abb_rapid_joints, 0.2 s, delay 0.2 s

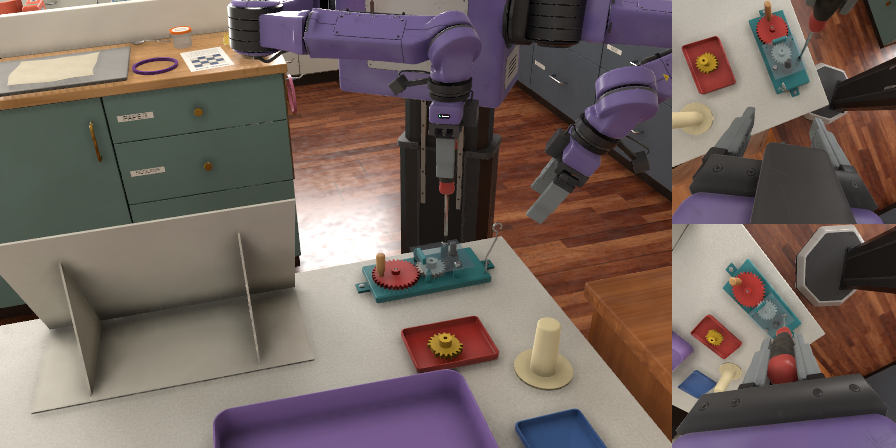R joints 96 -3 89 96 -50 -107 34, 339 132 201, 1 0 -100, -99 -14 -1, 30. L joints 103 104 71 134 -48 -84 -33, 344 290 168, 6 -49 -87, -99 -12 0, 80. Torso joints 771. Base. Camera 1338 429 730, -76 -39 -52, -43 90 -6
T_ROB_R: MoveAbsJ [96.4,-2.7,88.8,95.6,-50.4,-106.6,33.8], vmax, fine, tool0;
T_ROB_R: g_MoveTo 29.7;
T_ROB_L: MoveAbsJ [103.0,104.1,70.8,133.6,-48.0,-83.7,-33.3], vmax, fine, tool0;
T_ROB_L: g_MoveTo 79.7;
Set_torso [771.1];
Set_base [0.0,0.0,0.0];

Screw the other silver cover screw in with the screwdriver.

T_ROB_R: MoveAbsJ [108.1,-3.9,79.1,95.6,-45.0,-91.1,90.5], vmax, fine, tool0;
T_ROB_R: g_MoveTo 20.2;
T_ROB_L: MoveAbsJ [103.1,104.0,70.8,133.3,-47.8,-83.8,-33.4], vmax, fine, tool0;
